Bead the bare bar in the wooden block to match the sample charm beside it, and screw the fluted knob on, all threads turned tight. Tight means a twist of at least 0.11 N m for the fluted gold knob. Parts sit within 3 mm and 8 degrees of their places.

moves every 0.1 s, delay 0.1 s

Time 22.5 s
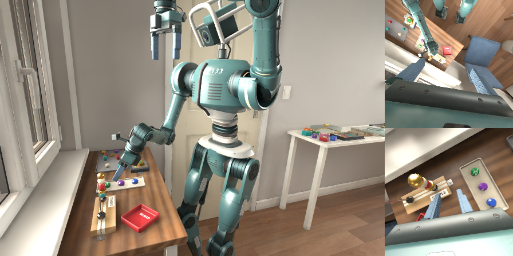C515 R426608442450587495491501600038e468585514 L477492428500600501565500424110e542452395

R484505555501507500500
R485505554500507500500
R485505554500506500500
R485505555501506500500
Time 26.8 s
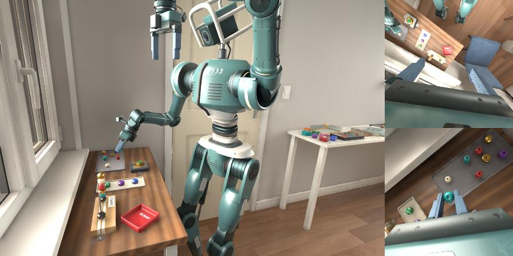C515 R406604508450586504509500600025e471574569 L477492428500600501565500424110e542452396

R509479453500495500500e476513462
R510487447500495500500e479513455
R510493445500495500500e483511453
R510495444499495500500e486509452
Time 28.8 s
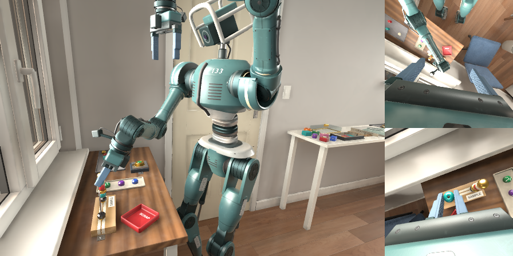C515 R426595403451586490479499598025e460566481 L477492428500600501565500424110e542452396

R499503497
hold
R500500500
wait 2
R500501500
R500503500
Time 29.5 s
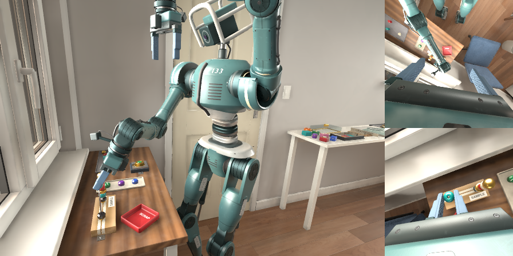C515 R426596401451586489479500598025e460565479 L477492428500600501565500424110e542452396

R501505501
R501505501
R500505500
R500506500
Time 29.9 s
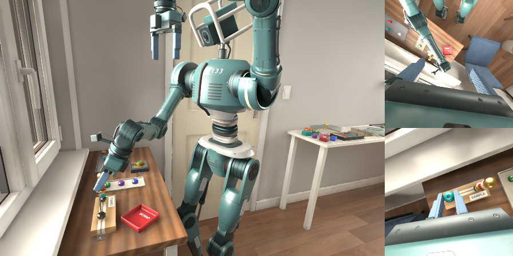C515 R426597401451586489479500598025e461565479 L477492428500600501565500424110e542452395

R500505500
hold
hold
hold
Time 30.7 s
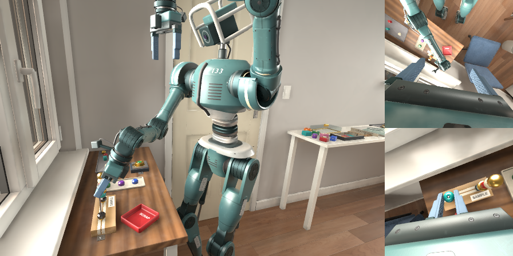C515 R426604401451586489479500598025e461566480 L477492428500600501565500424110e542452395

R500530499
R501528500
R501523500
R500516500
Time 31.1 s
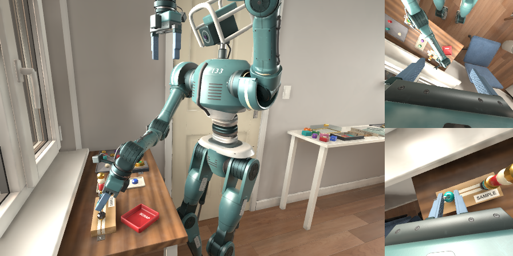C515 R426616401451587490479500598025e463567481 L477492428500600501565500424110e542452396

R500509500
R500504500500500500511
hold
hold
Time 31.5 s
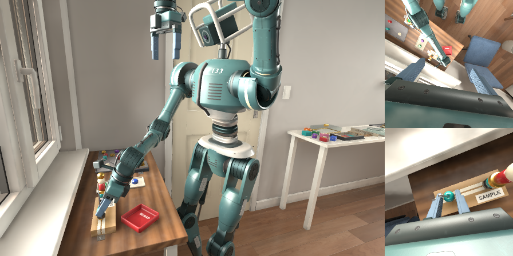C515 R426620401451586490479500598035e464568481 L477492428500600501565500424110e542452396

hold
hold
hold
hold
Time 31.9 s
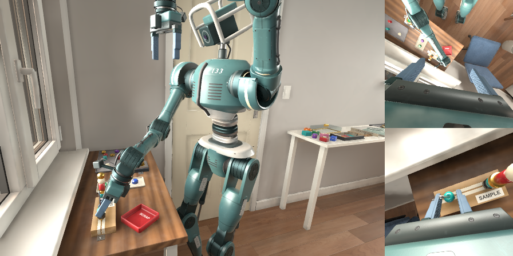C515 R426620401451586490479500598036e464568480 L477492428500600501565500424110e542452396

hold
R508489501
R516477503500500500506
R523466504
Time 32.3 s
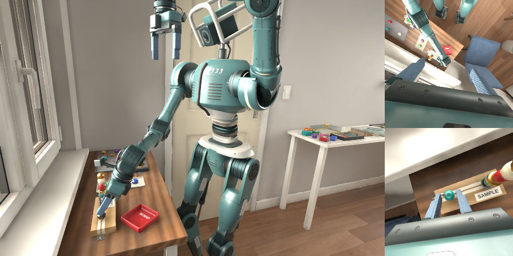C515 R428617401451586489479500598037e464568481 L476492428500600501565500424110e542452396

R525462508
R520461516e505509509
R510464528
R494474539500501500500
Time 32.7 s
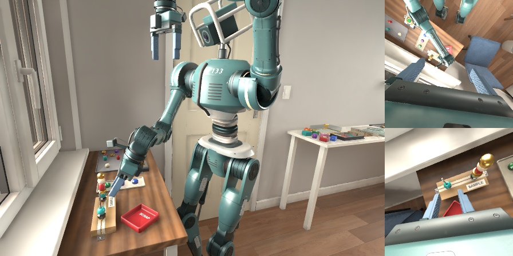C515 R437601407451586489479500598042e466571484 L477492428500600501565500424110e542452395

R481486546500502500500
R474492548501502500500
R472493549501502500500
R473494549500502500500
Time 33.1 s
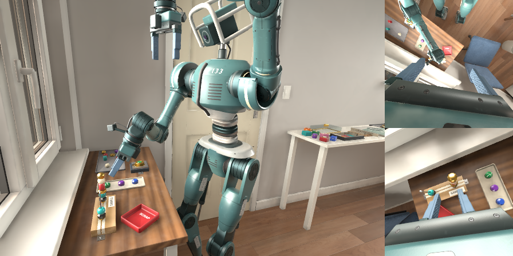C515 R429594425451586490480500598042e460576497 L477492428500600501565500424110e542452396

R474495549500502500500e490507538
R474496549501502500500e492505538
R475497549501503500500e492503539
R476499550e493501542
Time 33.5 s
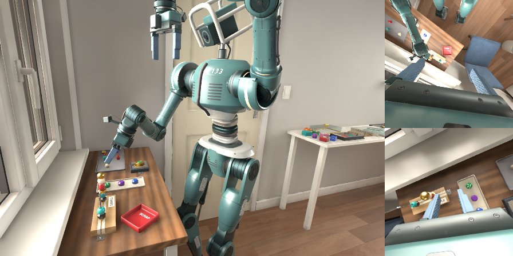C515 R417592446451587491483500599042e455579513 L477492428500600501565500424110e542452396

R477500551500502500500e496500544
R478502551500503500500e499498544
R479504550e501496544
R480505550501502500500e504494545
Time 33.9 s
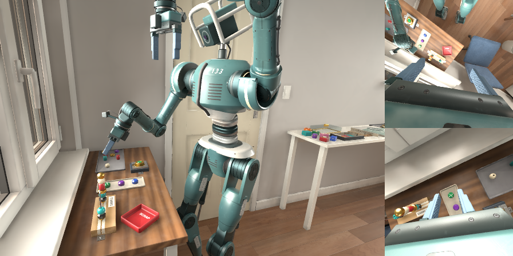C515 R407592467451587493486501599042e452579532 L477492428500600501565500424110e542452396

R480507552501502500500e507492546
R481509551500503500500e510491545
R482511552e513489545
R484513551500502500500e516488542
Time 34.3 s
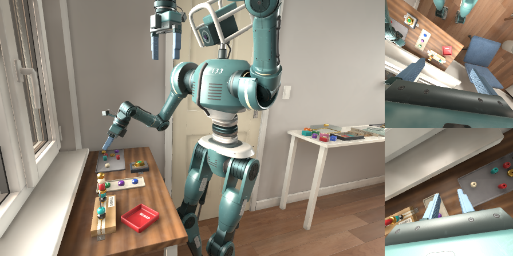C515 R398595489450587494489500599042e455576552 L477492428500600501565500424110e542452396

R486515551501502500500e518487539
R487517551501503500500e520487535
R487518551e522487531
R488519551500502500500e522487528
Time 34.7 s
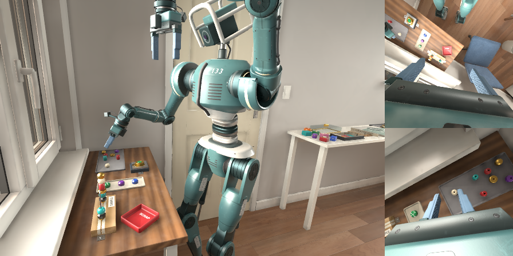C515 R391601510451587496492500600042e462571569 L477492428500600501565500424110e542452395

R488518551500502501500e521488524
R488519551e519489520
R488520549501501500500e516490515
R488522548e512491512
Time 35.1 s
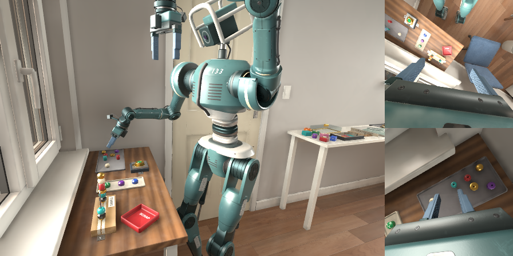C515 R386609532450587497494500600042e470565580 L477492428500600501565500424110e542452396

R488524544500501500500e508493509
R490523535e504496505
R492519524e501499501
R495512514
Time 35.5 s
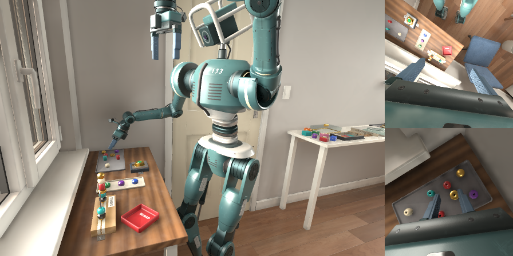C515 R380619548450587497495501600042e474562584 L477492428500600501565500424110e542452396

R498505505
R500501501
hold
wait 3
R500506498500503500500
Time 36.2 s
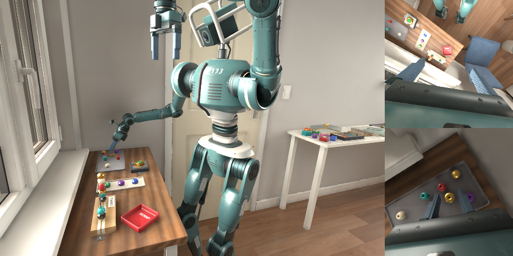C515 R379621551450587497495500600042e474562584 L477492428500600501565500424110e542452396

R501513497500506500500
R501518498500507500500
R500518499500506500500
R500515499
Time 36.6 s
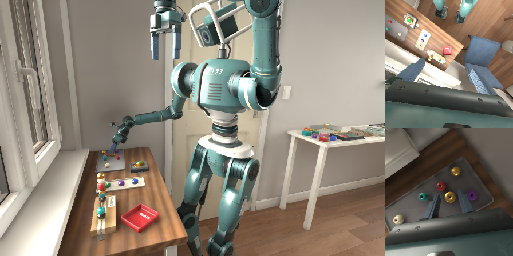C515 R380626550450587501502500600042e474566581 L477492428500600501565500424110e542452396

R500510500
R500506500
R501504500
hold
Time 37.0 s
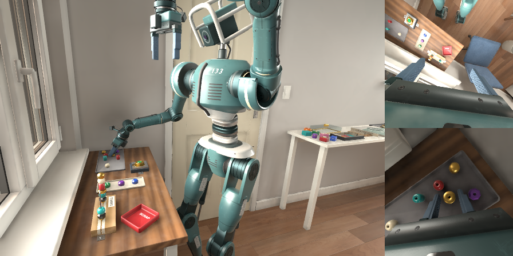C515 R380631550450587502505500600042e474568579 L477492428500600501565500424110e542452396

R500500500
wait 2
R500500500500500500460
R500500500500500500460
R500500500500500500462
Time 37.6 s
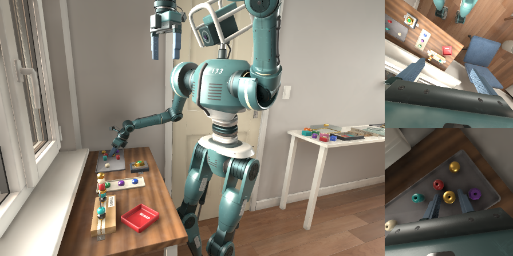C515 R380631550450587502505500600038e474568578 L477492428500600501565500424110e542452396

hold
hold
hold
R500492500
R500478500e501496505
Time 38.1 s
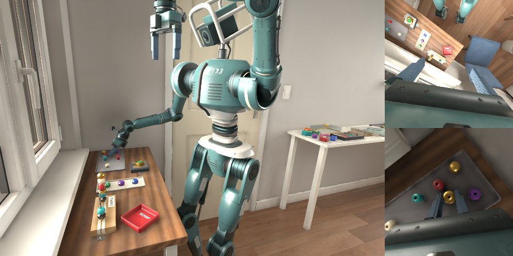C515 R380631550450587502505500600028e474568578 L477492428500600501565500424110e542452396

R500464500e500491509
R500453500e498486513
R502449494500499500500e496486512
R506451483500498500500e493490508
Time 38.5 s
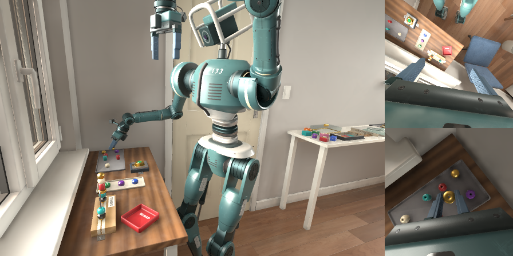C515 R380617550450586502505500600028e474564582 L477492428500600501565500424110e542452396

R509461469500498500500e489495501
R513475456500498500500e485501494
R515486448500497500500e483506488
R515492445500497500500e481510484
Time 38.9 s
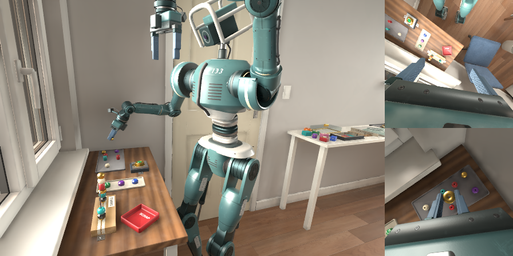C515 R384601538450586501502500600028e470562583 L477492428500600501565500424110e542452396

R515495445500497500500e479511480
R516496445500497499500e479513476
R517495444499496499500e480515471
R516495445499496500500e481516466
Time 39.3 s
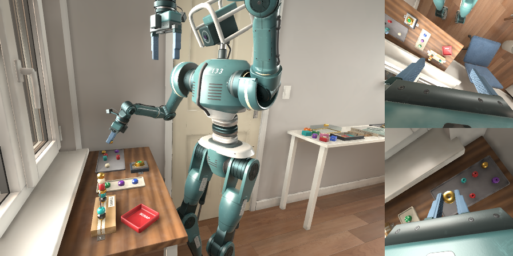C515 R391598515450586499498499600028e461566574 L477492428500600501565500424110e542452396

R516496445499497500500e482517462
R516495445500497500500e484516458
R516495445500496500500e487515455
R517495445500496500500e489513453
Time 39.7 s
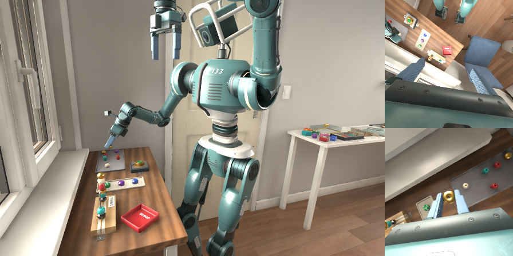C515 R399596492450586497493500600028e454573558 L477492428500600501565500424110e542452396

R517496446499496499500e491510452
R516495445499497499500e493507451
R516495445500497500500e495505450
R517495445500497500500
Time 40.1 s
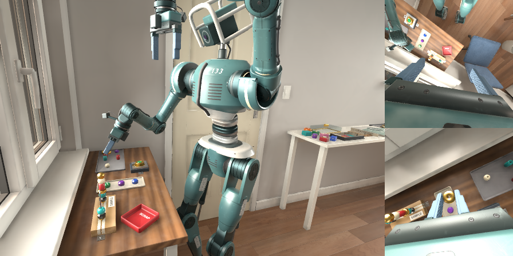C515 R406594469451587494488500599028e451578537 L477492428500600501565500424110e542452396

R517495446499496500500
R517495446499496500500
R517495445500497500500
R517495445500497500500e506492451
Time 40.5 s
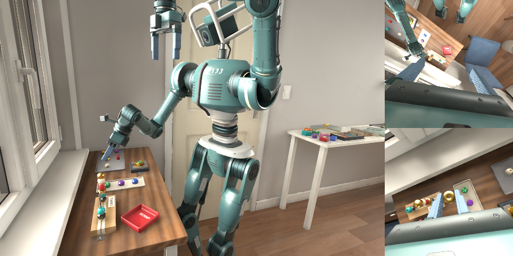C515 R414592446451587492483500599028e450577516 L477492428500600501565500424110e542452396

R516496445e509490453
R516498446499498500500e510487455
R514502447499498500500
R511507448
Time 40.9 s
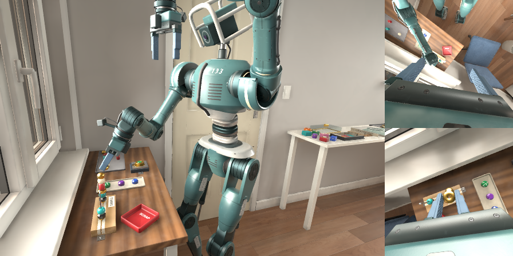C515 R422591422451587491480499598028e454573496 L477492428500600501565500424110e542452396

R507511456
R504512467
R501510479
R500506489
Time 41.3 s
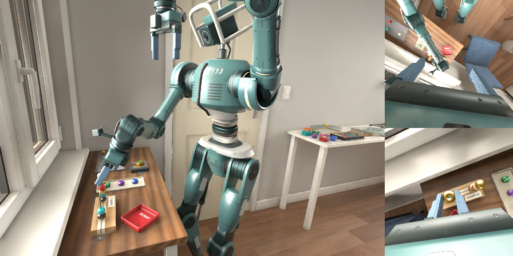C515 R426595404451586490479500598028e458565481 L477492428500600501565500424110e542452396

hold
R500501499
hold
hold
hold
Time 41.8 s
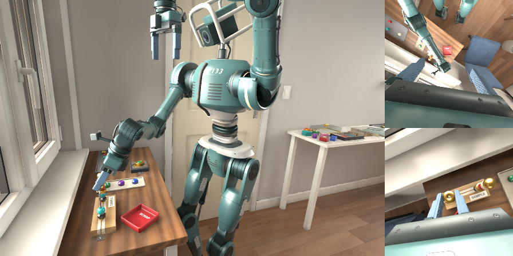C515 R426596401451586489479500598028e459564479 L477492428500600501565500424110e542452396

R500501501
R500502501
R500504501
R500505500
R500506500
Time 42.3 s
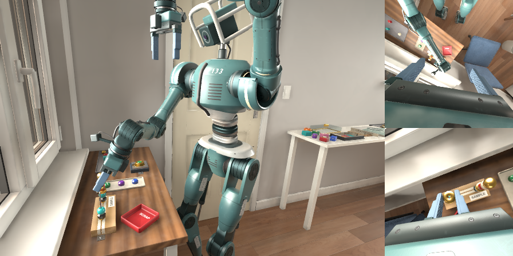C515 R426597401451587489479500598028e459564480 L477492428500600501565500424110e542452396

R500505500
R500504500
hold
R500501500
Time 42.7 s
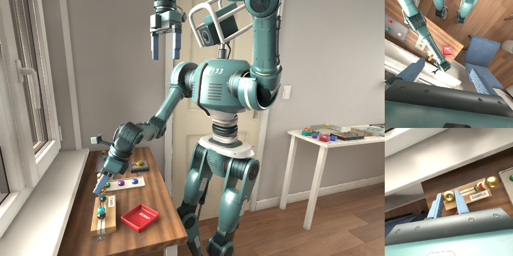C515 R426599401451586489479500598028e459565480 L477492428500600501565500424110e542452396

hold
hold
R500509500
R500519500
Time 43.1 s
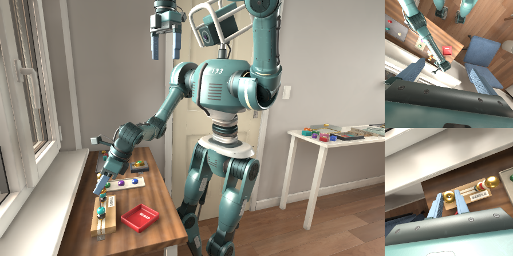C515 R426600401451586489479500598028e459565480 L477492428500600501565500424110e542452396

R500527500
R500528499
R500525499
R500518500
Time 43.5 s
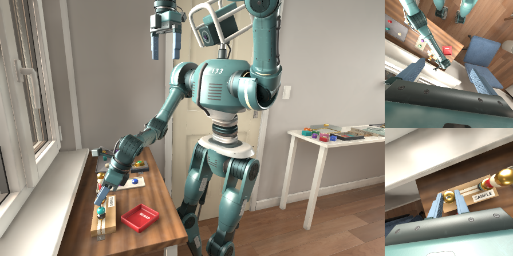C515 R426609401451586490479500598028e461566481 L477492428500600501565500424110e542452396

R500510500
R500505500500500500512
hold
hold
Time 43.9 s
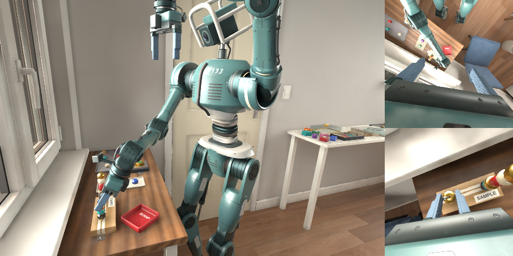C515 R426615401451586489479500598036e462567481 L477492428500600501565500424110e542452396

hold
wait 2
R509490502
R519479505500500500493
R527470508
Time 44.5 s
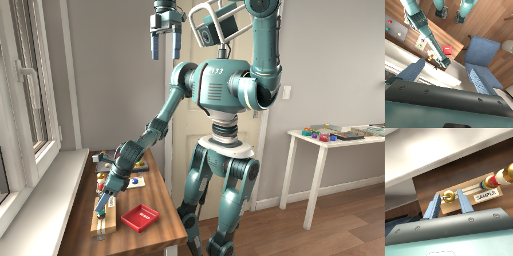C515 R427613401451587490479500598040e462567481 L476492428500600501565500424110e542452396

R526467514
R513470527500501500500
R496477541500503500500e494515527
R483485548501504500500
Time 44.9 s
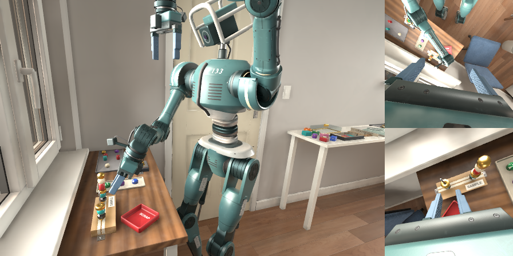C515 R436602406451586489479501598033e462571486 L477492428500600501565500424110e542452396

R478489550501506499500
R476492551500507499500
R475493551500508500500
R476494551501508500500
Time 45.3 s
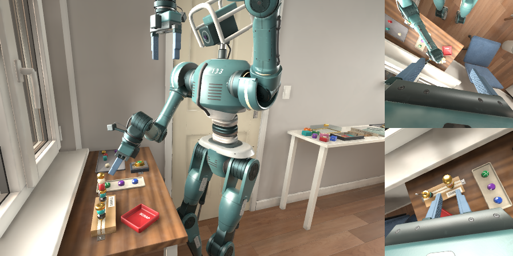C515 R428594428451587493487501599033e457577501 L477492428500600501565500424110e542452396

R477495552501508500500e494506535
R478497552500508500500
R479499552500509500500
R481501552501509500500
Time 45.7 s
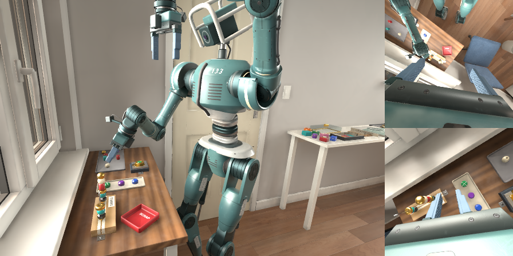C515 R417592450450587498498501600033e454579516 L477492428500600501565500424110e542452396

R481503553501509500500
R483506553500508500500e505501541
R484508553500508500500e509500541
R486510553501509500500
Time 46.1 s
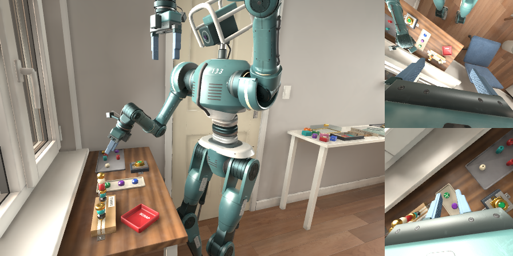C515 R409593472451587505511501599033e453580533 L477492428500600501565500424110e542452396

R487512553501509500500
R489515552500508500500
R490517552500508500500e519493540
R491519552500508500500e522492537
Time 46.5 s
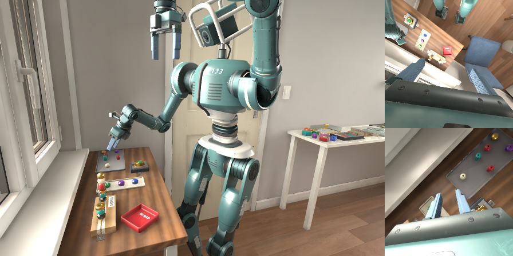C515 R403598494452587511523500597033e458578552 L477492428500600501565500424110e542452396

R492520552501507500500e522491535
R492520552501506500500e522489533
R492520551500506500500
R491522548500504500500
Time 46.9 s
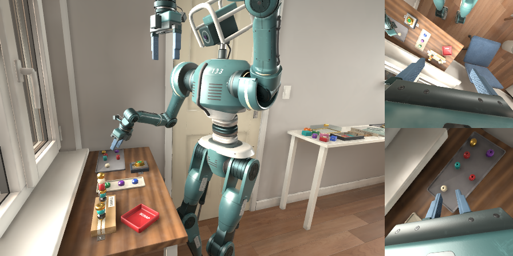C515 R399605514453587516532500595033e466574567 L477492428500600501565500424110e542452396

R492524543
R492523535501501501500
R494520526
R496512514
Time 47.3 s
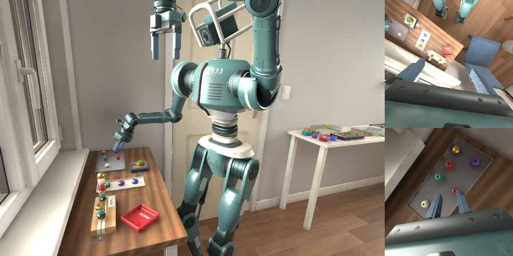C515 R394616535454587518536500593033e473569577 L477492428500600501565500424110e542452395

hold
R500501501
hold
hold
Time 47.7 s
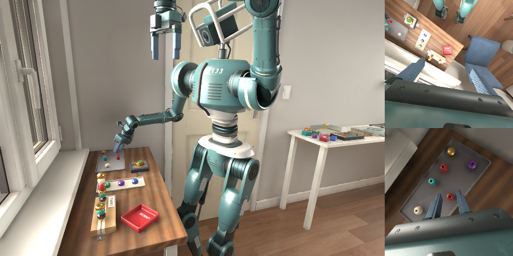C515 R393619538453586518537500593033e474568578 L477492428500600501565500424110e542452395

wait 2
R499507500e502504496
R499514500e503506495
R500517500e502505495
R500517500e502504496
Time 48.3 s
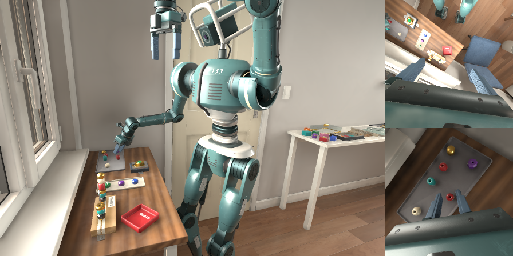C515 R393622538453586518537500593033e475569577 L477492428500600501565500424110e542452396

R500515500e501503496
R500511499e501503497
R500506500
R500503500
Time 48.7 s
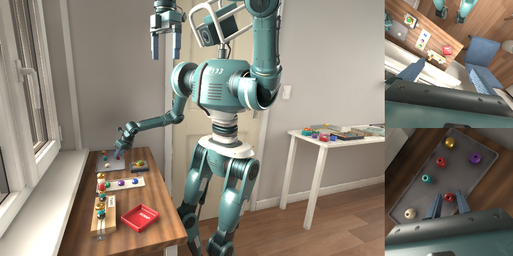C515 R393628538453586518537500593033e476571575 L477492428500600501565500424110e542452396

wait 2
R500500500
hold
R500500500500500500467
hold
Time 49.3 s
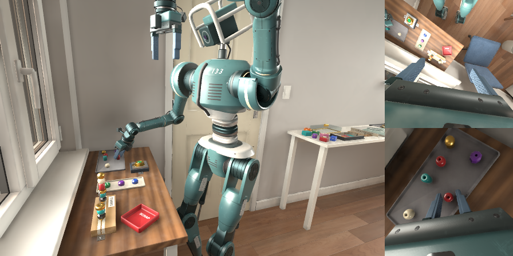C515 R393629538453586518537500593033e476571575 L477492428500600501565500424110e542452396

hold
hold
R500498500
R500486500
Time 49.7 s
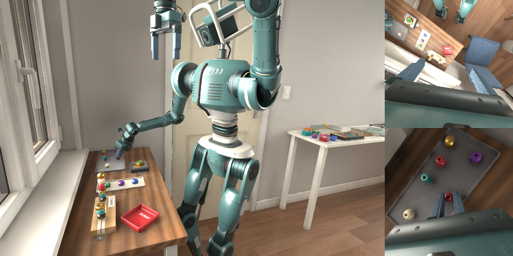C515 R393629538453586518537500593020e476571575 L477492428500600501565500424110e542452396

R500472500
R500459500500499499500
R501452498500498499500e493489510
R502450489500496500500e490492505
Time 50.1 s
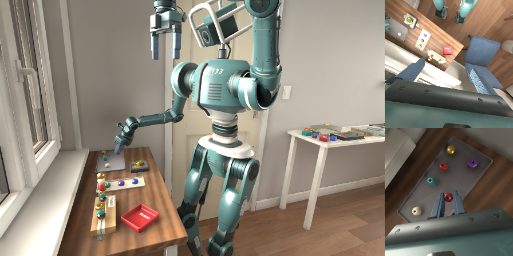C515 R393619538453587518536500593019e474568578 L477492428500600501565500424110e542452396

R505454477500495500500
R508467463500494500500
R510480453500494500500
R511488447500494500500e475512474
